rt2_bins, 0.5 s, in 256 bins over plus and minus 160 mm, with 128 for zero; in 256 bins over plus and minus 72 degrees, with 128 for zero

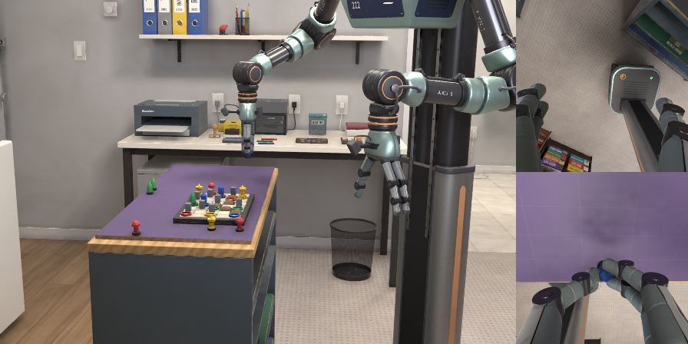R 268 -436 112, -2 -3 -100, -45 -89 3, 4, tips 0 -11 146, 12 9 147, -12 12 147. L 302 300 128, 0 0 -100, 0 -100 0, 126, tips 0 75 145, 12 -74 147, -12 -74 147. Base. Camera 1089 1358 464, -42 -88 -21, -90 43 1

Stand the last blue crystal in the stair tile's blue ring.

0 127 128 128 128 128 128 254 128 128 128 128 128 128 128 128 127 127 127 128 128 128 128 0 128 128 128 128 128 128 128 128 128 160 153 142
